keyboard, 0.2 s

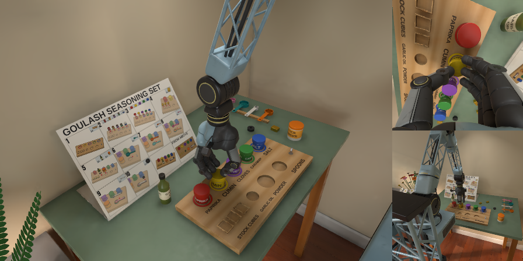R 40 594 635, 0 100 0, -89 0 45, 13, tips 0 -19 176, 30 17 178, 0 17 178, -30 17 178. Camera 686, -3 58 82, 100 5 0

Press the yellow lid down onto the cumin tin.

> a1 f3
